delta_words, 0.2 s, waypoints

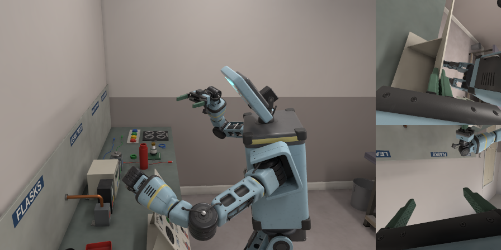R 2 379 1466, -72 7 -69, 69 11 -71, 110. L -114 700 1102, 36 72 60, 86 -51 9, 3. Base. Camera 1776, 1 32 95, 100 -2 0

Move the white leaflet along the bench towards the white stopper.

R down 1 away 1 tipaway 0 L up 1 away 1 tipaway 0 close 2 B498505500
